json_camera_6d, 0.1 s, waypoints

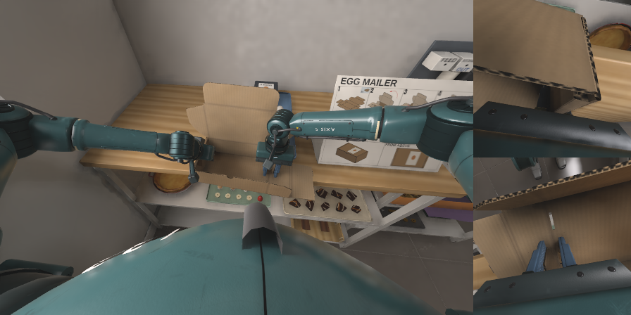R 119 54 607, 1 68 73, -98 -13 13, 26. L -117 -11 645, 11 9 99, -98 -14 12, 9. Base. Head 6 50. Camera 1355, 0 -64 -77
{"right": {"position": [0.119, 0.054, 0.607], "rotation": [-0.185, 0.717, -0.672, -0.983, -0.132, 0.130], "gripper": 0.026}, "left": {"position": [-0.117, -0.011, 0.645], "rotation": [-0.153, 0.985, -0.077, -0.982, -0.143, 0.123], "gripper": 0.009}, "base": [0.000, 0.000, 0.000], "head": [0.103, 0.874]}

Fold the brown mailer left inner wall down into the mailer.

{"right": {"position": [0.119, 0.041, 0.592], "rotation": [-0.182, 0.715, -0.675, -0.983, -0.129, 0.127], "gripper": 0.060}, "left": {"position": [-0.121, -0.007, 0.652], "rotation": [-0.129, 0.987, -0.091, -0.987, -0.119, 0.108], "gripper": 0.000}, "base": [0.000, 0.000, 0.000], "head": [0.114, 0.871]}
